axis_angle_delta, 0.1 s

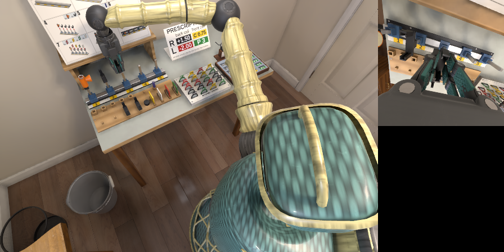R 750 -469 149, 0 1 -100, -72 -70 -1, 18. Base. Camera 232 148 817, 14 -49 -86, -97 -26 -1

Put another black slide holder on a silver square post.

position: 0.1 -1.2 0.0; rotation: -0.99 -0.10 0.09 0.5; gripper: 0.0
base: 0.0 0.0 0.0
